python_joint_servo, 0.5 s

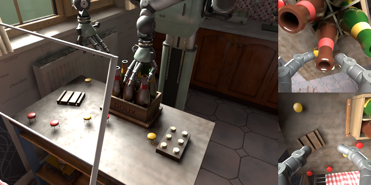R joints 129 52 -127 114 -75 21 57, 481 -298 270, 0 5 -100, -1 100 5, 45, tips 0 -32 145, 23 103 129, 0 31 146, -23 102 129. L joints 121 8 -120 105 -64 16 151, 506 39 232, 12 10 -99, -85 53 -5, 37, tips 0 29 144, 23 -85 141, 0 -26 146, -23 -86 142. Torso joints 731. Base. Camera 1217 378 702, -73 -37 -57, -48 87 5
right.servo_j([2.254, 0.915, -2.208, 1.991, -1.303, 0.359, 0.987])
right.gripper.move(0.045)
right.move_thumb(0.000, -0.032, 0.145)
right.move_index(0.023, 0.103, 0.129)
right.move_middle(0.000, 0.031, 0.146)
right.move_ring(-0.023, 0.102, 0.129)
left.servo_j([2.107, 0.134, -2.099, 1.830, -1.124, 0.285, 2.644])
left.gripper.move(0.037)
left.move_thumb(0.000, 0.029, 0.144)
left.move_index(0.023, -0.085, 0.141)
left.move_middle(0.000, -0.026, 0.146)
left.move_ring(-0.023, -0.086, 0.142)
torso.move(0.731)
base.move(0.000, 0.000, 0.000)

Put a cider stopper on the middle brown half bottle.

right.servo_j([2.253, 0.916, -2.209, 1.993, -1.302, 0.358, 0.988])
right.gripper.move(0.046)
right.move_thumb(0.000, -0.033, 0.145)
left.servo_j([2.156, 0.141, -2.088, 1.837, -1.132, 0.332, 2.641])
left.gripper.move(0.041)
left.move_thumb(0.000, 0.030, 0.144)
left.move_index(0.023, -0.102, 0.129)
left.move_middle(0.000, -0.028, 0.146)
left.move_ring(-0.023, -0.102, 0.129)
torso.move(0.732)
